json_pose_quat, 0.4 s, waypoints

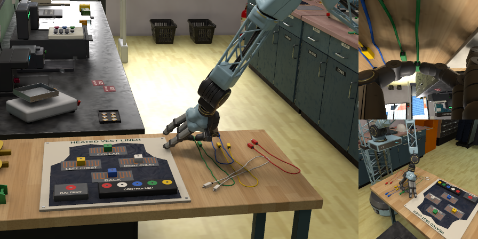R 718 -259 898, 8 -56 -83, 100 2 9, 5, tips 0 -17 158, 30 102 174, 0 12 160, -30 96 176. Base. Camera 1180 1562 1701, -20 -91 -36, -98 20 4
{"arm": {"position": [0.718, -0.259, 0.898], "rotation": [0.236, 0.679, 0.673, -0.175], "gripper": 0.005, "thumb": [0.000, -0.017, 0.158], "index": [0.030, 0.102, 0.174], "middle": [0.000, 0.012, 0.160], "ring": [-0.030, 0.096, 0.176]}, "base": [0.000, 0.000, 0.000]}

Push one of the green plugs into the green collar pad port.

{"arm": {"position": [0.718, -0.259, 0.910], "rotation": [0.237, 0.677, 0.674, -0.175], "gripper": 0.000, "thumb": [0.000, -0.004, 0.151], "index": [0.030, 0.107, 0.171], "middle": [0.000, -0.008, 0.147], "ring": [-0.030, 0.094, 0.177]}}
